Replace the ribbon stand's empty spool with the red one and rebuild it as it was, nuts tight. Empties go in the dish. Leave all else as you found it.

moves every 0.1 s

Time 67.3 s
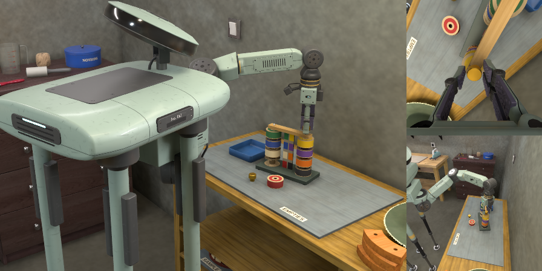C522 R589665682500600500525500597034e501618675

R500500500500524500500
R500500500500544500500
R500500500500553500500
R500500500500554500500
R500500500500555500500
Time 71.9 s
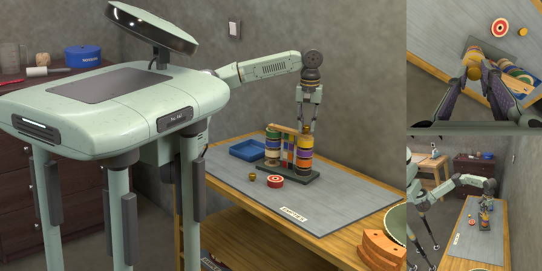C522 R589665682500600500402500518025e503629680

R500500500500446500500
R500500500500446500500
R500500500500446500500e499493497
R500500500500446500500e500499500
R500500500500445500500
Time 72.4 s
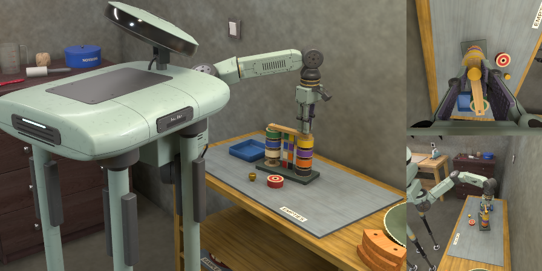C522 R589665682500600500427500432025e501624677

R500500500500446500500e500501500
R500500500500446500500
R500500500500446500500e500501500
R500500500500446500500e500502501
R500500500500445500500e500499500
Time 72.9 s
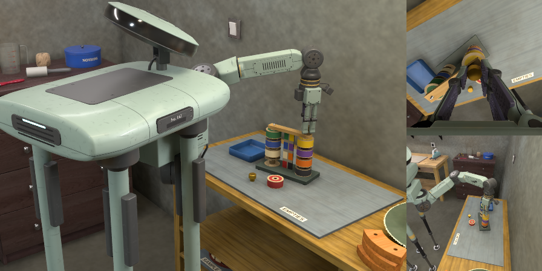C522 R589665682500600500532500405025e501623677

R500500500500446500500e500502501
R500500500500445500500
R500500500500446500500e500500500
R500500500500446500500e500501501
R501500500500445500500e501502501
